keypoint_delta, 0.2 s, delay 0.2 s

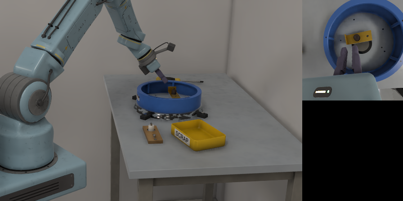R 64 509 1724, 62 78 9, 16 -1 -99, 13. Camera 609, 1 32 95, 100 -3 0

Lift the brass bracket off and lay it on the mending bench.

R499504512507494501507495501
